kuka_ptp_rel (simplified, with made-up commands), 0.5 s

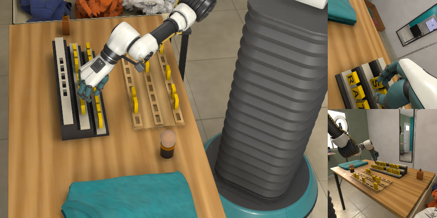R joints 18 23 74 2 -57 12, 528 -468 118, -3 -21 -98, 96 -29 3, 21, tips 15 29 124, 24 65 125, 7 65 125, -10 41 65, -22 40 58. Torso joints 437. Base. Camera 1541 267 1322, -64 -30 -71, -48 87 6

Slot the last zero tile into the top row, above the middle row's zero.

PTP_REL {A1 -9.65, A2 12.22, A3 10.53, A4 46.69, A5 0.07, A6 -60.23}
GRIP(20.7)
SET_ring({ring_x 0.0, ring_y -0.6, ring_z 1.0})
SET_little({little_x 0.5, little_y -1.3, little_z 1.9})
